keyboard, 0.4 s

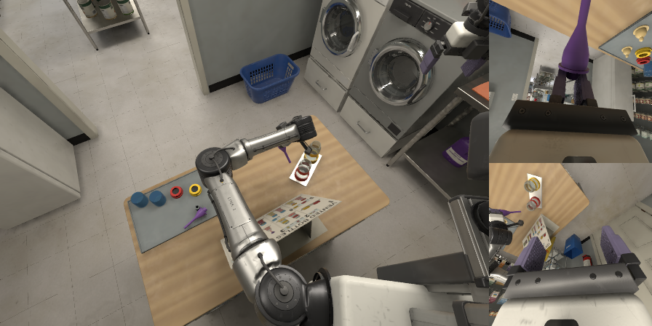R 518 418 514, 0 100 0, 99 0 -13, 94. L 106 760 541, -40 83 39, -70 0 -71, 17. Base. Camera 1002, -3 87 49, 100 4 0

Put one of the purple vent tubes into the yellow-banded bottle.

L> d67 r33 w16 i10 e8 j9 x17
